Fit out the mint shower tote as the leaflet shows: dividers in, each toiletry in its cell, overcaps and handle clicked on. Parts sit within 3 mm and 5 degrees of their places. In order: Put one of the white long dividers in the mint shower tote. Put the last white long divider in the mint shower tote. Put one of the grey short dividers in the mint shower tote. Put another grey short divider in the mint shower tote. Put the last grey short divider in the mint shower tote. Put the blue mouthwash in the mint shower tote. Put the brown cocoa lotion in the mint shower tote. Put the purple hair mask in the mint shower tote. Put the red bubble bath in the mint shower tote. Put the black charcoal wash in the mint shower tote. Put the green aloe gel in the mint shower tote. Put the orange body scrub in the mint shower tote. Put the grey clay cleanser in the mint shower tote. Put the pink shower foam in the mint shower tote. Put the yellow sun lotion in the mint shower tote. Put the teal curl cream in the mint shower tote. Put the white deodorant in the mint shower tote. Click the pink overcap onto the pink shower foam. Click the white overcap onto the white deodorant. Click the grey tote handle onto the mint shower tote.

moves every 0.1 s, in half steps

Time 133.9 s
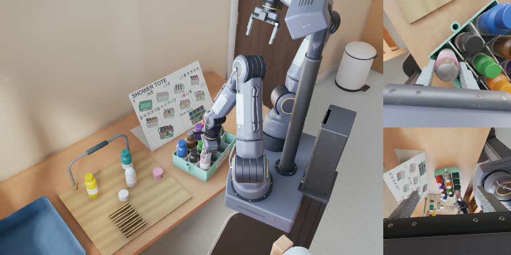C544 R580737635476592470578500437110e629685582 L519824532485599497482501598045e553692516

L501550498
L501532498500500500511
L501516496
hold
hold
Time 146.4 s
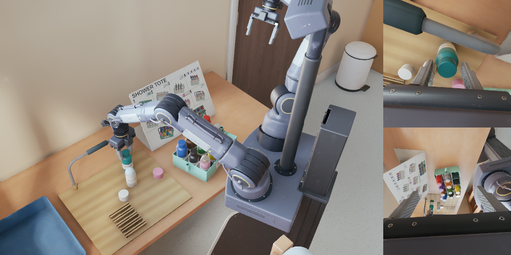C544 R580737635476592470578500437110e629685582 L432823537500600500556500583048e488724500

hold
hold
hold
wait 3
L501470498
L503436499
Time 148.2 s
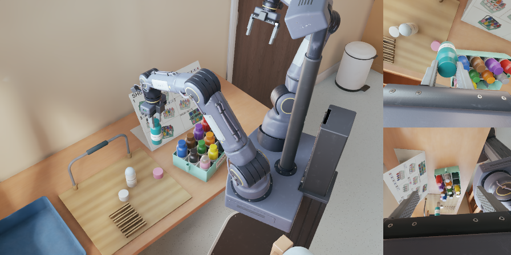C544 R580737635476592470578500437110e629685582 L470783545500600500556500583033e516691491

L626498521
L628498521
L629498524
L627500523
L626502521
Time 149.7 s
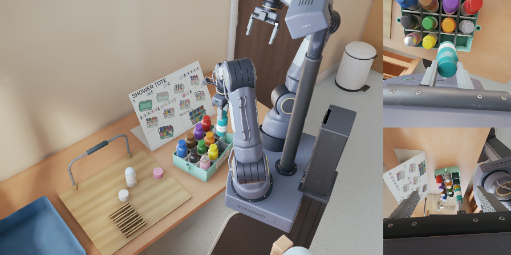C544 R580737635476592470578500437110e629685582 L538785559500600500556500583033e543682494

L501556498
L501580498
L501590498e501528559
L501596496e501534566
L501592496
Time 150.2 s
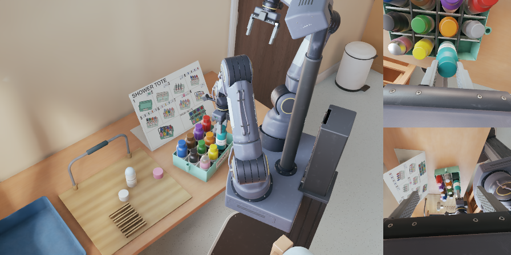C544 R580737635476592470578500437110e629685582 L538809559500600500556500583033e542689508

L499580496
L499562497
L501546496
L501532496500500500510
L501518496
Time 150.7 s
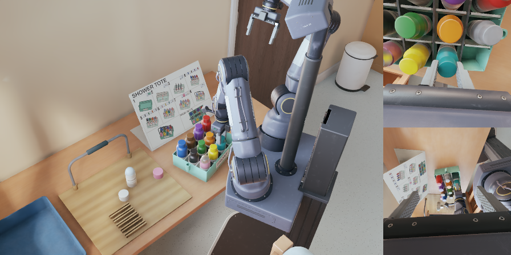C544 R580737635476592470578500437110e629685582 L538824559501600499556500583033e541697520

L501504498
hold
hold
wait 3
L501470498
L493440496
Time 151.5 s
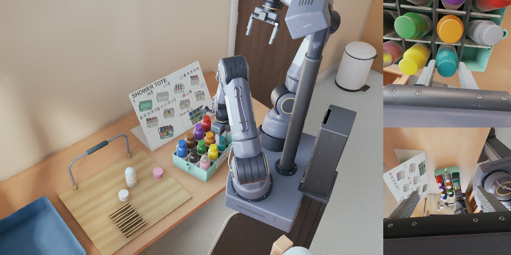C544 R580737635476592470578500437110e629685582 L538822559501600499556500583043e541696519

L466426482
L434436470500500500521
L404458458
L389484453
L384496451
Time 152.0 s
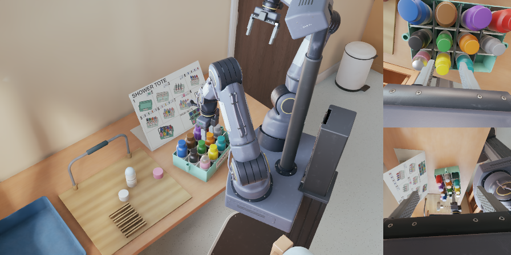C544 R580737635476592470578500437110e629685582 L519808551501600500556500583055e531689503

L380498449
L384500449
L382502448
L384502449
L380504448
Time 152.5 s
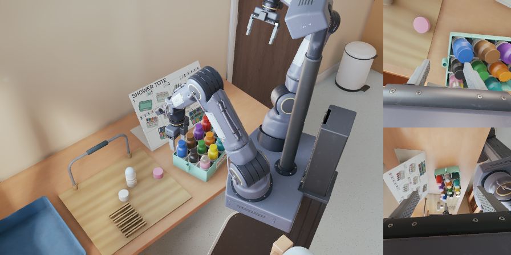C544 R580737635476592470578500437110e629685582 L487809538501600500556500583064e515692494

L382506450
L382506450
L384508449
L382512448501500503500
L391520453
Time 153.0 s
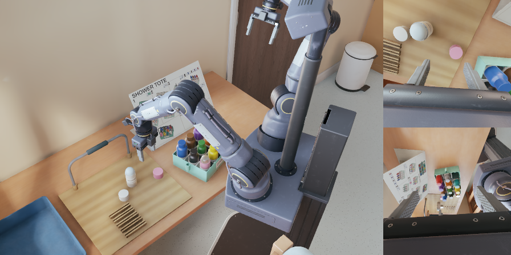C544 R580737635476592470578500437110e629685582 L455811524501600500556500583064e500701487

L402526459
L429532468
L458530480
L484518492
hold
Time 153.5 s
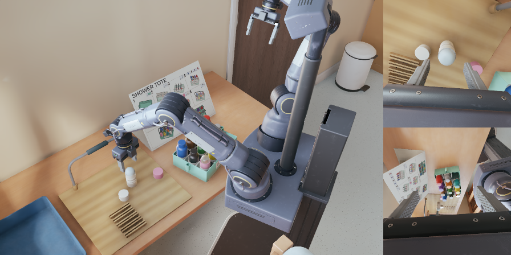C544 R580737635476592470578500437110e629685582 L438818517500600500556500583064e491711485

L503500499
hold
hold
hold
L501528498
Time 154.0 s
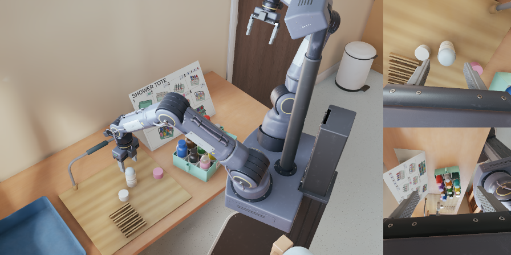C544 R580737635476592470578500437110e629685582 L438819517500600500556500583064e491711485

L501558496
L501566496
L501552498500500500468
L501530498
hold
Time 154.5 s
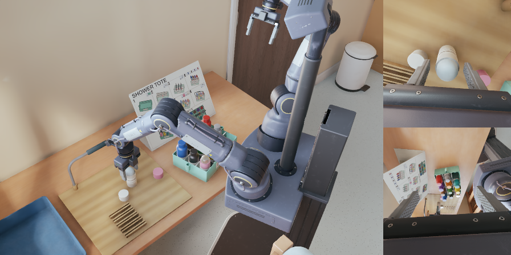C544 R580737635476592470578500437110e629685582 L438832517500600500556500583063e486719488

hold
hold
hold
hold
hold
L503470499
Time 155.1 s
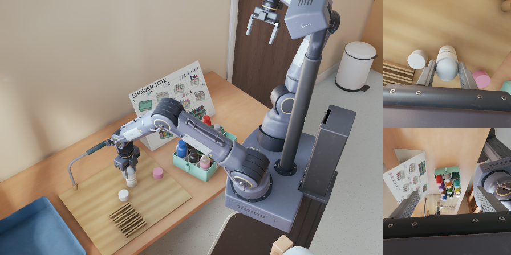C544 R580737635476592470578500437110e629685582 L438832517500600500556500583043e486719488

L503436499
L509404503500502500500
L521388507500504500500
L537382516500508500500
L555390525500512500500
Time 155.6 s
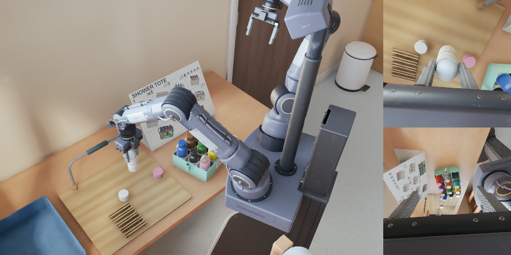C544 R580737635476592470578500437110e629685582 L444805520500600500560500580043e496704484

L577412536500516500500
L596430547500518500500
L607458552499522497500
L615476555499524497500
L613490552500522500500
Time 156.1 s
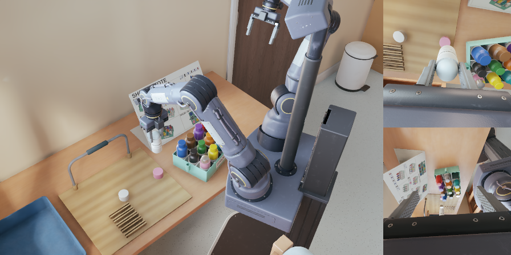C544 R580737635476592470578500437110e629685582 L470792534500600500574500567043e511691483

L615496555500522500500
L616498556501524498500
L616498556501524498500
L615500555500524500500
L615500555500524500500
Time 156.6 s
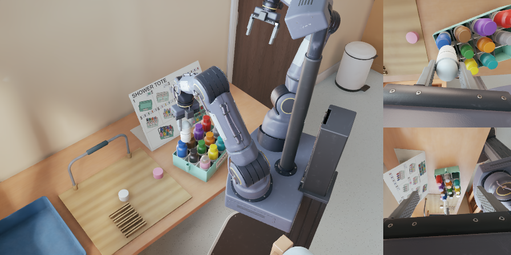C544 R580737635476592470578500437110e629685582 L501792549499600499587501549043e521687489

L617500554501524498500
L615502553501524498500
L613502554501524498500
L613502554500522500500
L608502551502520501500
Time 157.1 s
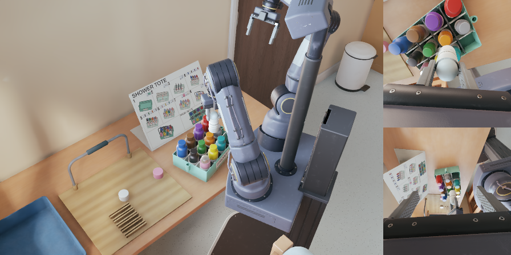C544 R580737635476592470578500437110e629685582 L532793565500600499596501529043e530688501

L602502547503520499500
L579500535501516498500
L555500525500512500500
L528500511
hold
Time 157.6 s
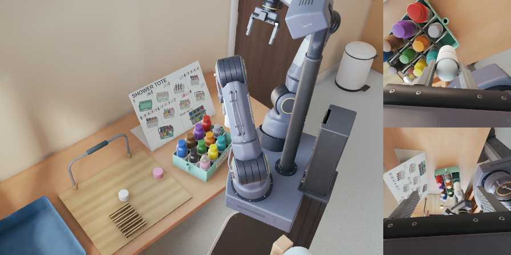C544 R580737635476592470578500437110e629685582 L547793573500600499598501519043e538690509

hold
hold
L501526498
L501556498
L499580497
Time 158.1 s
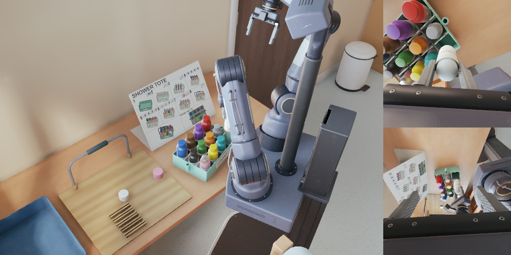C544 R580737635476592470578500437110e629685582 L547802573500600499598500519043e538692512

L499592497
L501598498
L501594498
L501582496
L501564496
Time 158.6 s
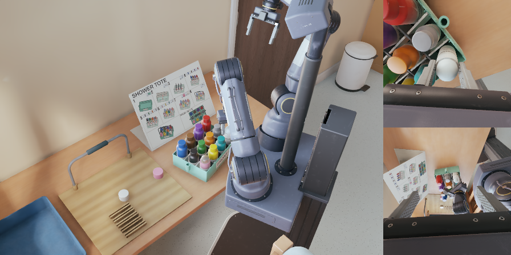C544 R580737635476592470578500437110e629685582 L547826573500600499598500519043e538704526

L499548497
L501534498502502501511
L501516498
L501502496500500500500
L501498498
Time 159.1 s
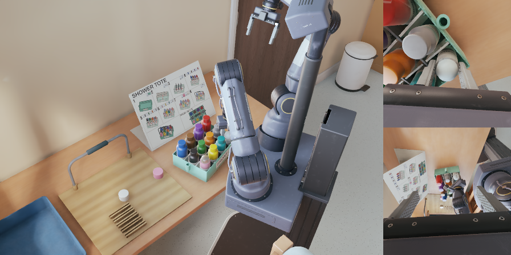C544 R580737635476592470578500437110e629685582 L547833573500600499598500518048e538708531

hold
hold
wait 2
L501468498
L497436497
L481412487
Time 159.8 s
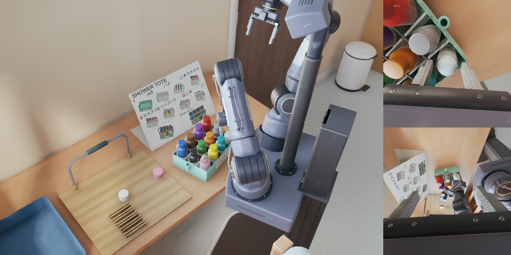C544 R580737635476592470578500437110e629685582 L547826573500600500598500518054e538704527

L460408474500500500512
L427428459
L402460446
L391478441
L386480437
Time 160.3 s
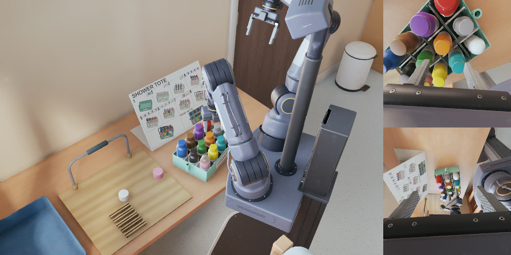C544 R580737635476592470578500437110e629685582 L526810562500600500598500518066e526694508

L388482437
L390484438
L388486437
L387488439
L384490438
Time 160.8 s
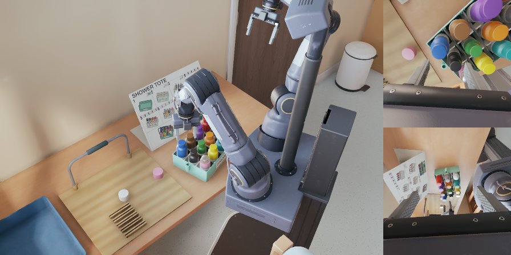C544 R580737635476592470578500437110e629685582 L496806545500600500598500518066e513693492

L387494439
L391502441
L404512447
L429522460
L460528476
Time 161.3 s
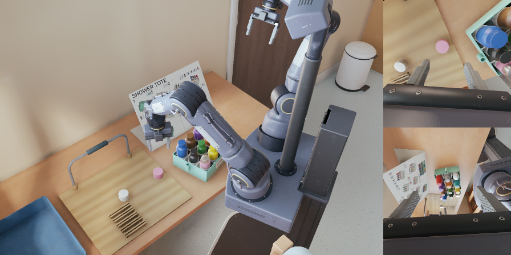C544 R580737635476592470578500437110e629685582 L469808531500600500598500518066e502698483

L483518488
L497506495
hold
hold
hold
hold
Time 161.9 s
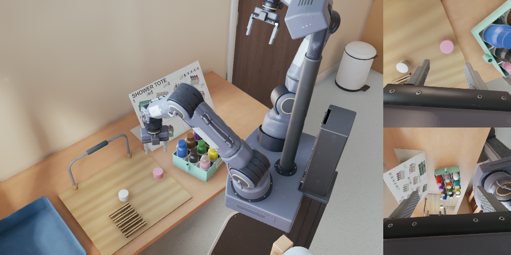C544 R580737635476592470578500437110e629685582 L467811530500600500598500518066e501699483

L501522498
L499546497
L499568496
L499580496
L501586496
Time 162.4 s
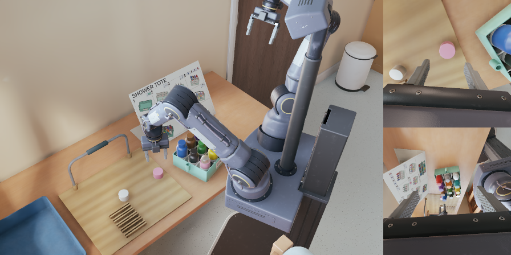C544 R580737635476592470578500437110e629685582 L467824530500600499598500518066e495706488

L501582498
L501580498
L501576498
L501560498
L503542499502500501468
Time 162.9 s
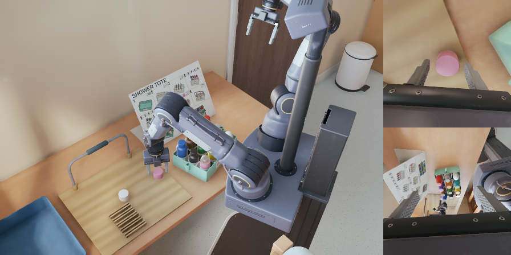C544 R580737635476592470578500437110e629685582 L466845530500600499598500518066e489719496

L501522498
hold
L501498498500500500500
hold
hold
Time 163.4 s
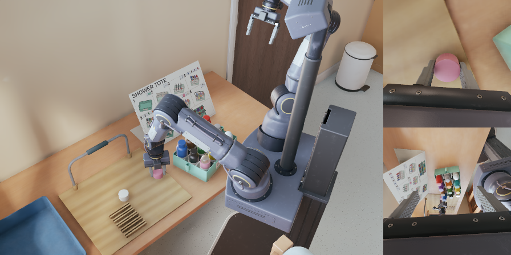C544 R580737635476592470578500437110e629685582 L466848530500600500598500518045e488722497

hold
hold
L503470499
L503438499
L507408498
L516392497
